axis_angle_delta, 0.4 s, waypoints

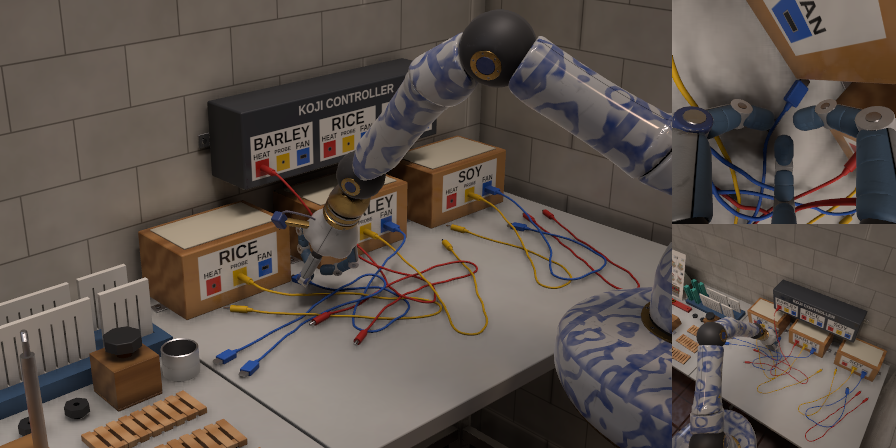R 676 160 837, 54 -5 -84, 35 -89 28, 20, tips 0 -18 133, 16 9 132, -16 9 132. Base. Camera -500 1107 1548, 70 -60 -38, -65 -76 -1

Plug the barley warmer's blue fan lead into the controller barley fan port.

position: 2.2 -0.5 -0.2; rotation: 0.43 -0.21 -0.88 0.6; gripper: 2.0; thumb: 0.0 0.0 0.0; index: 0.0 0.0 0.0; middle: 0.0 0.0 0.0
base: 0.0 0.0 0.0
